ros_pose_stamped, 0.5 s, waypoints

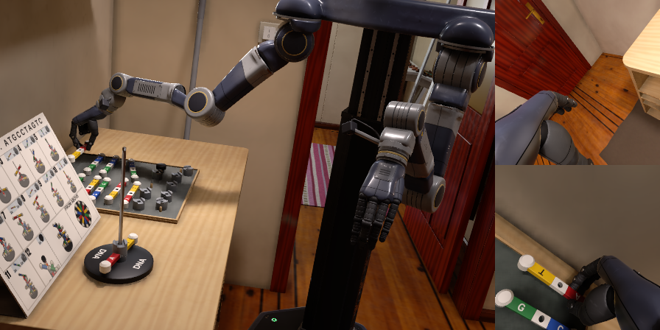R 189 -807 814, 0 0 -100, 35 -94 0, 10, tips 15 35 124, 23 60 125, 6 60 125, -10 40 58, -21 39 53. L 472 125 951, 0 0 -100, -100 0 0, 96, tips 15 12 123, 21 -106 124, 4 -106 125, -13 -107 122, -28 -104 102. Base. Camera 1460 254 1417, -87 -35 -35, -41 90 12
right_pose: {position: {x: 0.1895, y: -0.8067, z: 0.8140}, orientation: {x: 0.984, y: 0.178, z: -0.001, w: 0.001}}
right_gripper: {position: 0.0104}
right_thumb: {thumb_x: 0.0154, thumb_y: 0.0347, thumb_z: 0.1239}
right_index: {index_x: 0.0233, index_y: 0.0604, index_z: 0.1252}
right_middle: {middle_x: 0.0055, middle_y: 0.0597, middle_z: 0.1251}
right_ring: {ring_x: -0.0095, ring_y: 0.0404, ring_z: 0.0579}
right_little: {little_x: -0.0210, little_y: 0.0392, little_z: 0.0529}
left_pose: {position: {x: 0.4717, y: 0.1248, z: 0.9512}, orientation: {x: -0.707, y: 0.707, z: 0.001, w: 0.000}}
left_gripper: {position: 0.0960}
left_thumb: {thumb_x: 0.0150, thumb_y: 0.0120, thumb_z: 0.1231}
left_index: {index_x: 0.0211, index_y: -0.1057, index_z: 0.1242}
left_middle: {middle_x: 0.0040, middle_y: -0.1062, middle_z: 0.1253}
left_ring: {ring_x: -0.0126, ring_y: -0.1069, ring_z: 0.1215}
left_little: {little_x: -0.0282, little_y: -0.1044, little_z: 0.1022}
base: {forward: 0.0000, left: 0.0000, turn_left: 0.000}

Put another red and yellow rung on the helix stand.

right_pose: {position: {x: 0.2646, y: -0.7296, z: 0.9015}, orientation: {x: 0.975, y: 0.224, z: 0.001, w: -0.001}}
right_gripper: {position: 0.0000}
right_thumb: {thumb_x: 0.0164, thumb_y: 0.0577, thumb_z: 0.1148}
right_index: {index_x: 0.0215, index_y: 0.0483, index_z: 0.1210}
right_middle: {middle_x: 0.0055, middle_y: 0.0486, middle_z: 0.1200}
right_ring: {ring_x: -0.0101, ring_y: 0.0421, ring_z: 0.0561}
right_little: {little_x: -0.0210, little_y: 0.0402, little_z: 0.0519}
left_pose: {position: {x: 0.4719, y: 0.1252, z: 0.9510}, orientation: {x: -0.707, y: 0.707, z: 0.000, w: 0.000}}
